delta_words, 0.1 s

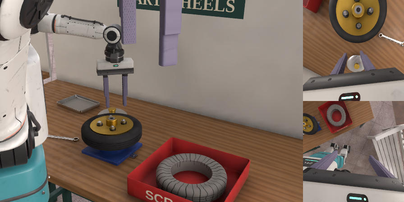R -7 128 522, 0 100 0, 44 0 -90, 128. L -126 507 1180, 0 100 -1, -97 0 -23, 52. Base. Camera 620, 0 39 92, 100 -1 0

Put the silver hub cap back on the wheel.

R right 0 L left 15 down 23 away 56 tipaway 1 ccw 28 B500500500
